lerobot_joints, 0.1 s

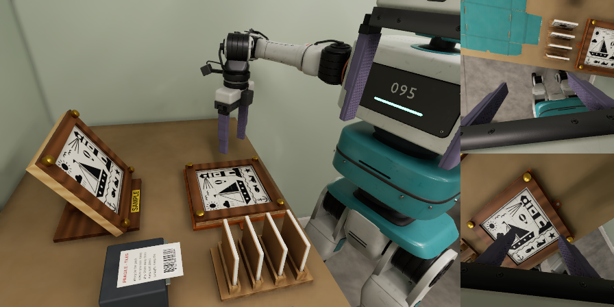R joints 85 76 -75 129 96 -99 115, 334 -311 1003, 0 0 -100, -88 -47 0, 90. L joints 144 28 -105 96 138 -98 65, 358 105 1237, 0 0 -100, 0 -100 0, 128. Torso joints 389. Base. Camera 708 259 1391, -46 -71 -53, -85 52 5
{"right_j1.pos": 85.3, "right_j2.pos": 76.3, "right_j3.pos": -74.5, "right_j4.pos": 129.5, "right_j5.pos": 96.2, "right_j6.pos": -98.9, "right_j7.pos": 115.2, "right_grip.pos": 70, "left_j1.pos": 143.6, "left_j2.pos": 27.6, "left_j3.pos": -104.6, "left_j4.pos": 95.8, "left_j5.pos": 137.6, "left_j6.pos": -97.9, "left_j7.pos": 65.4, "left_grip.pos": 100, "t1.pos": 389.5, "forward.pos": 0.0, "left.pos": 0.0, "turn_left.pos": 0.0}

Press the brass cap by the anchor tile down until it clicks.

{"right_j1.pos": 84.3, "right_j2.pos": 83.0, "right_j3.pos": -73.9, "right_j4.pos": 127.5, "right_j5.pos": 95.7, "right_j6.pos": -98.9, "right_j7.pos": 115.2, "right_grip.pos": 70, "left_j1.pos": 143.6, "left_j2.pos": 27.6, "left_j3.pos": -104.6, "left_j4.pos": 95.8, "left_j5.pos": 137.6, "left_j6.pos": -97.9, "left_j7.pos": 65.4, "left_grip.pos": 100, "t1.pos": 389.5, "forward.pos": 0.0, "left.pos": 0.0, "turn_left.pos": 0.0}
